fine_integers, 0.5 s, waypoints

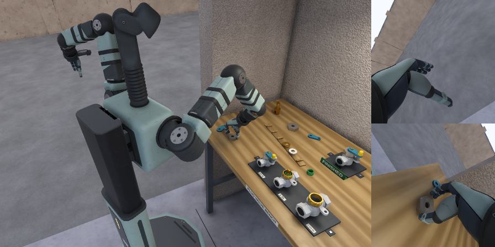R 496 -78 24, 2 -1 -100, 12 99 -1, 52, tips 12 7 104, 20 72 105, 5 72 105, -9 34 55. L 74 630 318, 0 2 -100, -31 -95 -2, 81, tips 13 10 103, 18 -89 104, 3 -89 105, -11 -90 102. Base. Camera -306 -670 810, 52 62 -58, 73 -68 -7
49569,-7842,2442,1928,31187,-185,5248,1211,687,10430,1985,7193,10527,548,7198,10491,-871,3356,5534,7443,63036,31837,-30781,4907,40,8060,1262,1029,10332,1775,-8899,10427,336,-8948,10526,-1055,-9014,10208,0,0,0

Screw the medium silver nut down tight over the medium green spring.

49466,-7902,1393,1793,31205,-200,3987,1221,980,10434,1983,6313,10529,546,6327,10496,-873,3355,5472,7461,63046,31837,-30767,4906,46,8060,1260,1027,10332,1776,-8898,10427,336,-8947,10526,-1057,-9014,10208,47,6,2
